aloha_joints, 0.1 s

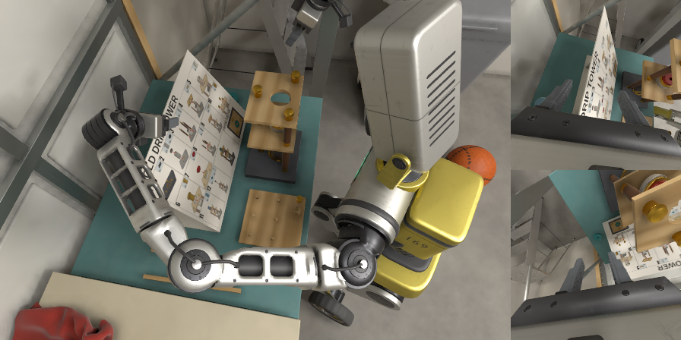R joints 123 57 -82 107 -78 101 -138, 427 -239 369, 40 7 -91, -18 98 0, 44. L joints 113 38 -94 63 -51 75 -40, 585 157 347, 26 -61 -75, -92 -39 0, 84. Torso joints 285. Base. Camera 112 405 971, 28 -36 -89, -85 -53 -5
[1.976, 0.661, -1.645, 1.104, -0.896, 1.308, -0.699, 0.76, 2.143, 0.992, -1.423, 1.867, -1.359, 1.755, -2.400, 0.40, 0.285, 0.000, 0.000, 0.000]

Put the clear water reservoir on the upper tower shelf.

[1.925, 0.657, -1.664, 0.977, -0.882, 1.212, -0.742, 0.76, 2.143, 0.991, -1.423, 1.864, -1.358, 1.756, -2.401, 0.40, 0.284, 0.000, 0.000, 0.000]
